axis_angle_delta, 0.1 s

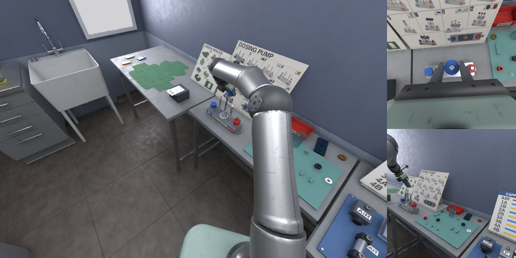R 770 149 229, 46 -36 -81, -61 -79 1, 38. Base. Camera 10 170 729, 65 17 -74, 25 -97 0

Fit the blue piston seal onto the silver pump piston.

position: 0.9 1.2 -1.2; rotation: 0.10 -0.31 -0.95 1.0; gripper: 3.3
base: 0.0 0.0 0.0
